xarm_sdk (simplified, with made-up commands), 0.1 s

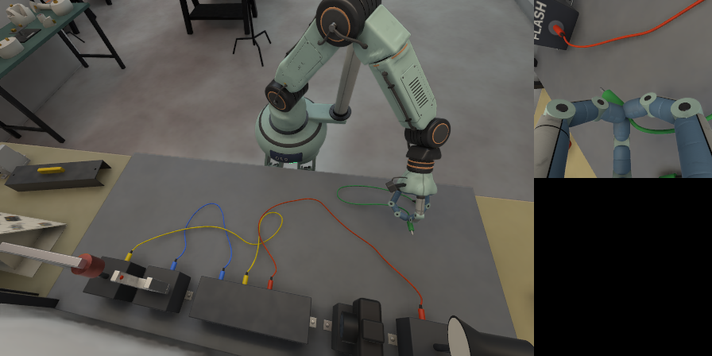R 360 406 79, 64 5 -77, -77 -2 -64, 1, tips 0 -6 130, 9 3 133, -9 3 133. Base. Camera 682 114 753, -51 -18 -84, -18 98 -9
arm.set_servo_cartesian([359.8, 406.2, 78.7, -140.4, 1.8, -87.3])
arm.set_gripper_position(4)
arm.move_thumb(0.0, -5.8, 130.0)
arm.move_index(9.0, 3.4, 133.4)
arm.move_middle(-8.9, 3.5, 132.9)
base.move(0.0, 0.0, 0.0)

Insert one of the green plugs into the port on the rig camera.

arm.set_servo_cartesian([395.9, 370.2, 77.3, -139.9, 1.0, -88.8])
arm.set_gripper_position(62)
arm.move_thumb(0.0, 7.2, 120.0)
arm.move_index(-13.5, -8.2, 111.3)
arm.move_middle(13.6, -8.1, 111.7)
base.move(0.1, 0.0, 0.0)
